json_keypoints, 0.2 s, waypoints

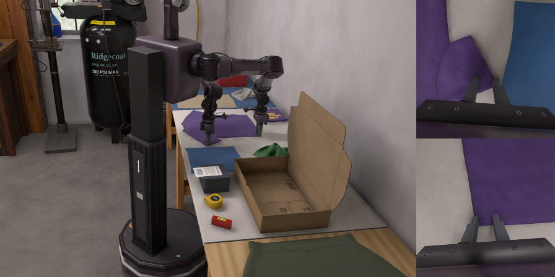R 511 -244 14, 0 0 -100, 64 77 1, 28. L 214 -116 15, 0 0 -100, -64 -77 0, 28. Base. Camera -1175 -1253 902, 70 57 -43, 65 -76 4
{"right": {"points": [511.0, -244.3, 134.4, 496.2, -262.2, 14.2, 526.6, -225.4, 14.5]}, "left": {"points": [213.6, -115.9, 134.8, 198.8, -133.9, 14.7, 229.5, -97.5, 14.9]}, "base": [0.0, 0.0, 0.000]}

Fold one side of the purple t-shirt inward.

{"right": {"points": [512.5, -241.3, 131.4, 501.2, -255.0, 11.4, 523.6, -228.0, 11.3]}, "left": {"points": [215.5, -112.8, 133.0, 203.9, -127.0, 12.9, 228.2, -98.2, 13.1]}, "base": [0.1, 0.5, 0.000]}
